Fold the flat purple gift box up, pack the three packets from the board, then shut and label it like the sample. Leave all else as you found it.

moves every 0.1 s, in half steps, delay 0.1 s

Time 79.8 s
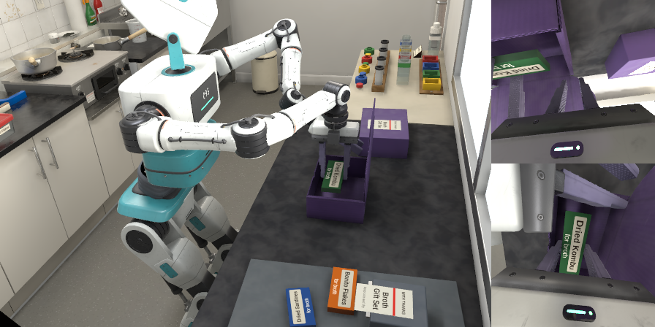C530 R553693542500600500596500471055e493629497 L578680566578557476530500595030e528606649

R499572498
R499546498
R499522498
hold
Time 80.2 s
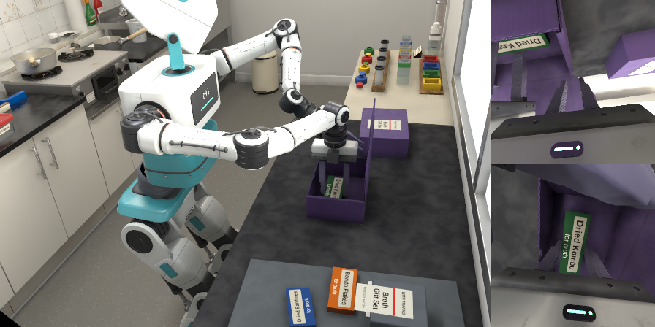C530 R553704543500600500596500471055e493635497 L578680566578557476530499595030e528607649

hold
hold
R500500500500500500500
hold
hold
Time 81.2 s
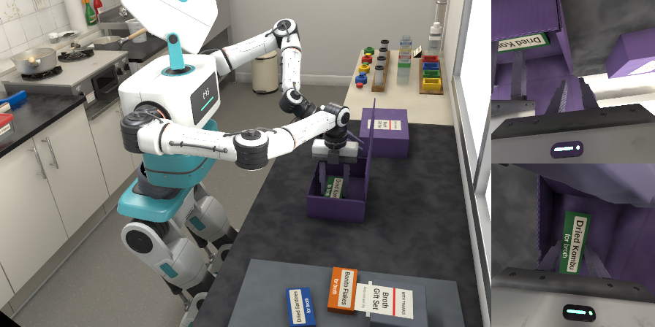C530 R553704542500600501596501471055e493635497 L578679566579557475530500595030e528606649

R500500500500500500515
hold
hold
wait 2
R500472500497500500500
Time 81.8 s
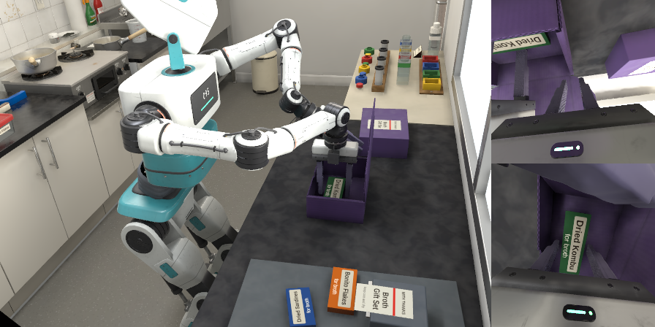C530 R553704543500600501596501471070e493635497 L578680566578557475530500595030e528606649

R500432497
R499404496
R497398490500498500508
R488420461
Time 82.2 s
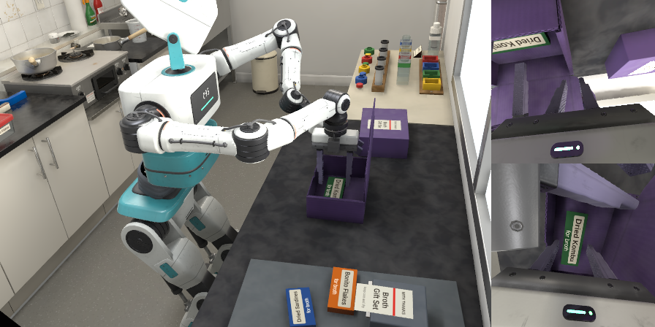C530 R553689542500600500596500471070e493625496 L578679566578557476530500595030e528606649

R473454417
R464484383
R463496374
R461502376
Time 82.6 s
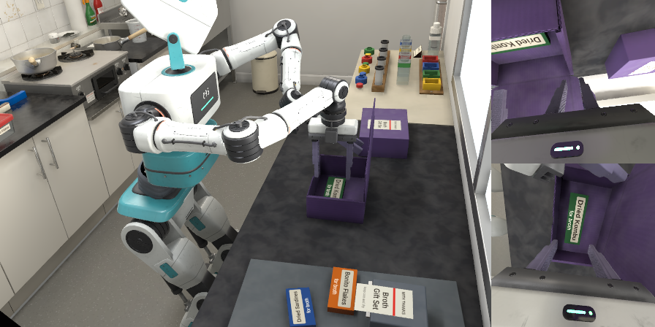C530 R548680526500600500596500471078e487623483 L578680566578557475530500595030e528606649

R459502377
R463502374
R467500373
R476502372
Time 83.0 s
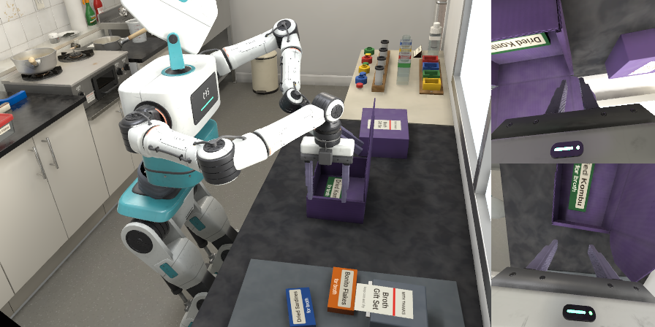C530 R540680499500600500596500472078e474624465 L578680566578557475530500595030e528606649

R487502370
R499504369
R507504370
R513504371
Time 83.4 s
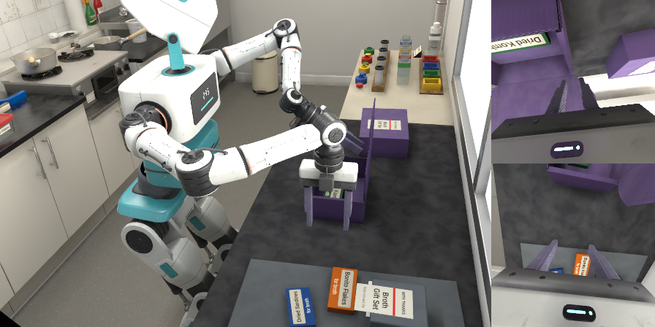C530 R537681471500600501596500472078e464625457 L578680566578557475530500595030e528606649

R513506371
R511534400
R507574441
R506572475497498500500
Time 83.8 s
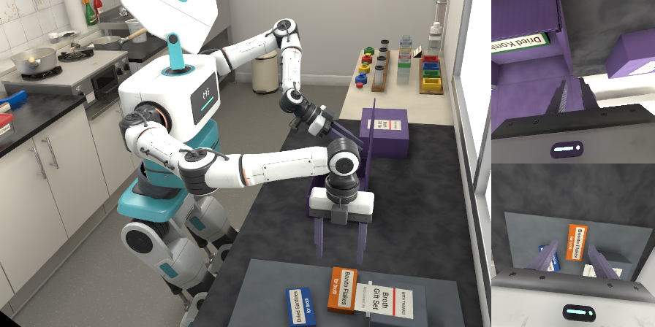C530 R539686443499600501596501471078e467627459 L578679566578557476530500595030e528606649

R502536493
hold
hold
R501502502
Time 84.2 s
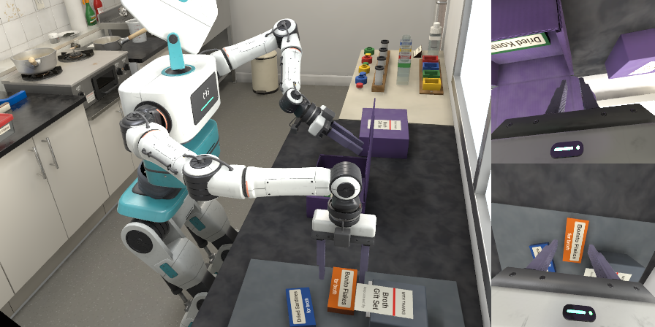C530 R540693441499600500596501472078e467629459 L578679566578557476530500595030e528606649

R505516506500498500500
R506532511500496500497
R505540506
R501538502
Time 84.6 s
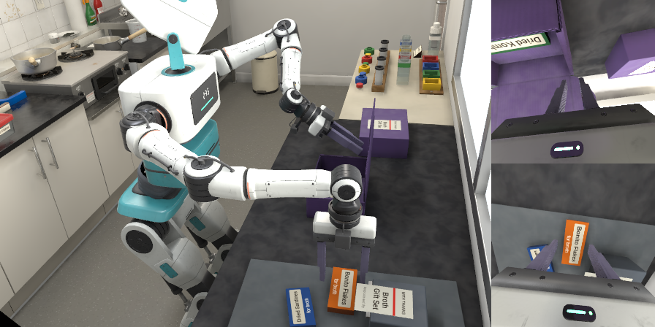C530 R541698443499600500597501474078e468632460 L578680566578557476530500595030e528606649

R500528500
R500514500499500498497
R500504500
R500502500500500500497
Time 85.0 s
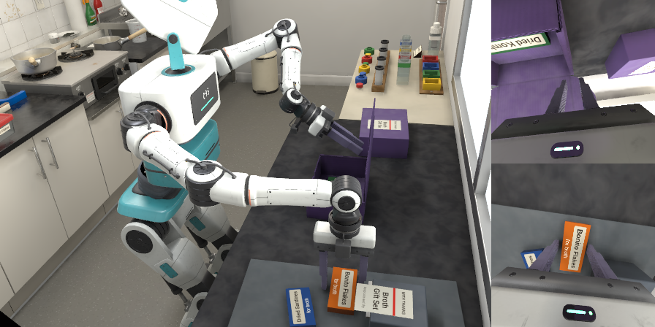C530 R541703443500600500597500474072e467634460 L578680566578557476530500595030e528606649

hold
R500500500500500500497
hold
R500500500500500500497
